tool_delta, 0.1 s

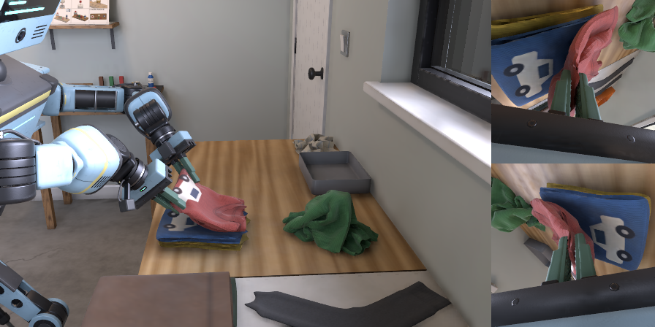R -159 488 996, 63 71 31, -76 64 9, 8. L -140 485 1139, 55 72 -43, 77 -63 -7, 8. Base. Camera 602, 0 36 93, 100 0 0

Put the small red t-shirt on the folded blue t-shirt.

R502512504503500499496 L502489505496500502497 B500500500
